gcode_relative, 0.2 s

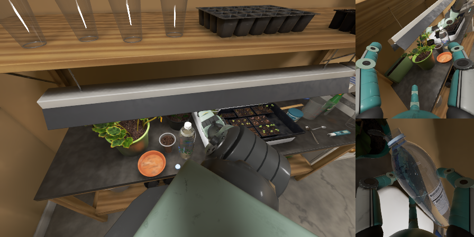R 479 -845 130, 50 -75 -43, -47 -65 59, 79, tips 0 -43 146, 49 30 146, -39 15 146. L 523 125 391, 0 -100 -7, -100 0 -5, 142, tips 0 82 147, 71 -41 147, -71 -41 147. Camera 72 -69 719, 40 -58 -71, -82 -57 0

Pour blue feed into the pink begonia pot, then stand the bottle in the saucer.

T1 G91 G1 X0.4 Y0.3 Z0.1 A-0.2 B-0.3 C0.0 S64.6
